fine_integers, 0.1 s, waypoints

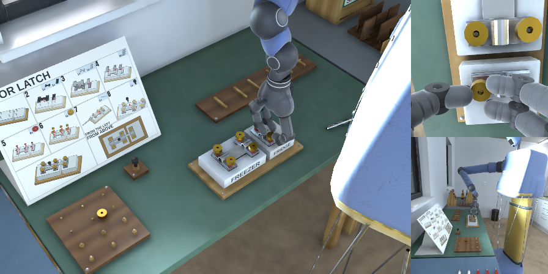R 426 -227 75, 0 0 -100, 88 -47 0, 13, tips 0 -19 159, 15 16 161, -15 16 160. Base. Camera 48 766 1111, 36 -61 -71, -86 -52 1
42636,-22703,7541,-26876,-16192,-8,1252,0,-1886,15944,1517,1620,16083,-1517,1614,16035,0,0,0

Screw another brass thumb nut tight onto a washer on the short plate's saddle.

42640,-22791,7509,-26877,-16185,-11,896,0,-1704,15768,1517,1284,15920,-1517,1338,15953,-19,25,1
